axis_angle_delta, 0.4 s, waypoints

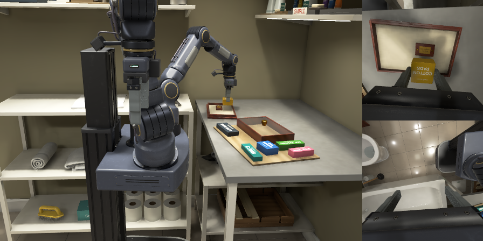R 67 -482 329, 0 0 -100, 0 100 0, 110. L 394 617 79, 0 -1 -100, 3 100 -1, 54. Base. Camera 177 -1148 531, -3 95 -32, 100 3 1

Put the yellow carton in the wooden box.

left position: 0.0 0.3 -0.3; rotation: 0.85 -0.44 0.30 0.3; gripper: 5.2
base: 0.0 0.0 0.0
